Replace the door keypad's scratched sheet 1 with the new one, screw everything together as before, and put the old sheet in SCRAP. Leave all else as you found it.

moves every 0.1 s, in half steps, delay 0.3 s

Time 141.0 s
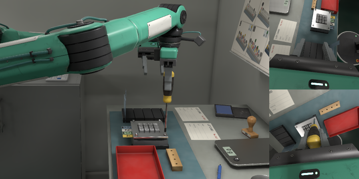C518 R528585520502600499466500406029e474539445 L521592584507571430400500490052e433581650

R497498497501622499500
R497498497501622499500
R497498497500622500500
R496498499500620500500e496486513
R497498497499622499500
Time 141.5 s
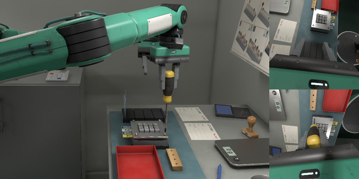C518 R528585520501600498401500488029e473536446 L521592584507571430400500490052e433581650

R497496497499622499500
R497496497500622497500
R499498499501622499500
R497498500500622500500
R499498499500622500500e496484510
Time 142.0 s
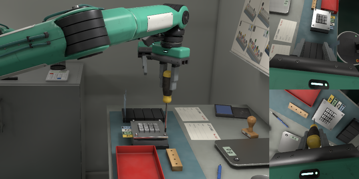C518 R528585520498600498435501576029e472533447 L521592584507571430400500490052e433581650

R497496500499622499500
R496496499499622499500
R497498497500622500500
R500498497501622499500
R499498499500622500500
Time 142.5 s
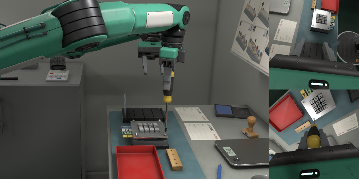C518 R528585521498600501549501587029e470527448 L521592584507571430400500490052e433581650

R499498499499622499500
R499498499499614499500e490478516
R497506497500572500500
R497512497500528500500
R498512496
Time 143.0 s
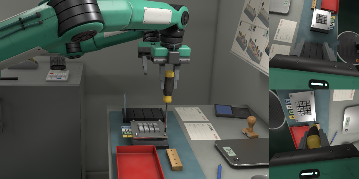C518 R528585521500600502600500507029e468523448 L521592584507571430400500490052e433581650

hold
hold
R497502497500450500500
R497502497501402501500
R497502497501380501500
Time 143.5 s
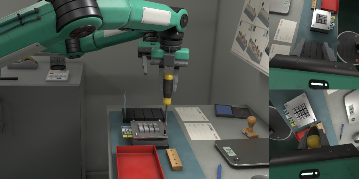C518 R528587521500600502599500485029e468521449 L521592584507571430400500490052e433581650

R497502497501378501500
R497502497501376501500
R498502496501376501500e510524504
R498502496500376500500
R497502497500376500500
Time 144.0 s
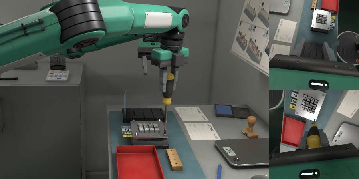C518 R528587521498600501567500575029e470528447 L521592584507571430400500490052e433581650

R498502496500376500500
R498502496501376501500
R500502497501378501500
R500502497500378500500
R500502497501376499500
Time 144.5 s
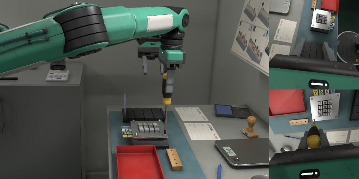C518 R528587520498600499463501593029e472532447 L521592584507571430400500490052e433581650

R500502497503376500500e504514498
R500502497501376501500
R500502497500376500500
R499502499503376500500
R500502497503378500500
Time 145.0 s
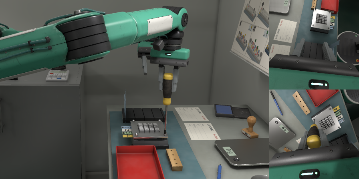C518 R528587520500600497400500509029e473536447 L521592584507571430400500490052e433581650

R500502497501376501500
R500502500501376501500
R499502499500376500500e503514497
R499500499501384501500
R499492499501426501500
